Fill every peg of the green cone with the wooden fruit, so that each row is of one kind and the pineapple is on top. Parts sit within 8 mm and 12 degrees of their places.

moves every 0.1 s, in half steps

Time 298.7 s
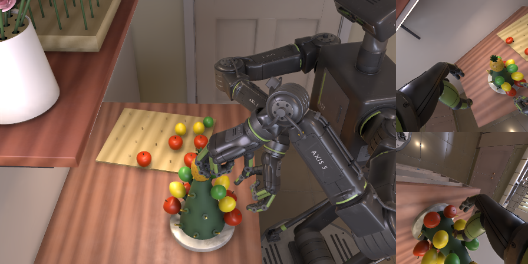C540 R528713440424565497544548424058t515510624i523583626m506584626r490541565l478540558e523674527 L511657407500600500599500488064t515493624i524414625m506413625r490460566l479461560e580657368

R476446557479524480500e487492568
R470448562480524482500e490502573 L503498505
R463446567480524482500l500499501 L505492520502506499500
R460450569480524482500e499514580 L508492537502516499500
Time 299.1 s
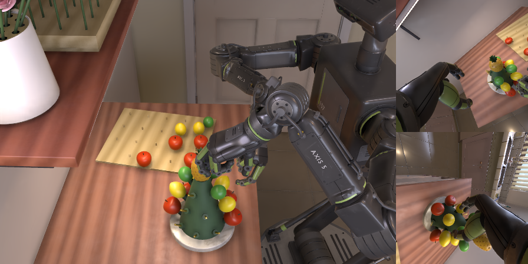C540 R522702453434575499534529411058t515510624i523583626m506584626r490541566l479540559e520673544 L511657409500600501599500487064t515493624i524414625m506413625r490460566l479461560e580658368

R456452571480524482500e504518577 L511498557503524501500
R452456571479522485500e509516576 L512518570505530501500
R450458572479522485500 L512534582504532500500
R447456574479522485500 L510538590504532500500
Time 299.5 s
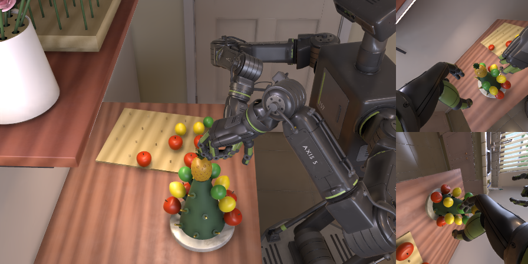C540 R511693468444583496521510403058t515510624i523583626m506583626r490541566l478539559e522677562 L513660423500600503594501467064t515493624i524414625m506413625r490460566l479461560e576660370

R444460573477522486500 L507540594505532501500
R440464576476522487500 L505546597504530502500e467516520
R441468573476520487500 L503546598503528501500
R440470571476520487500 L503546598503526501500
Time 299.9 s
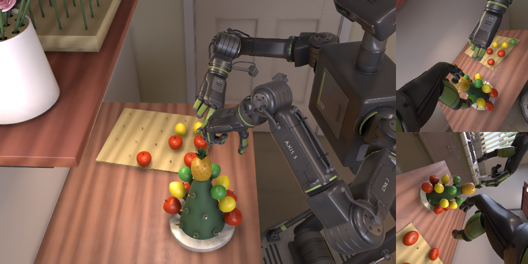C540 R499685483452587490505491401058t515510624i523583626m506583626r490541566l478539559e527680578 L513670443501600505584502446064t515493624i524414625m506413625r490460566l479461560e569663374

R439472569476520487500 L500550598503524501500
R440474567476520487500 L498550597502524503500
R439478565473520486500 L495550596501524502500
R440478564473520486500 L494550595501522502500
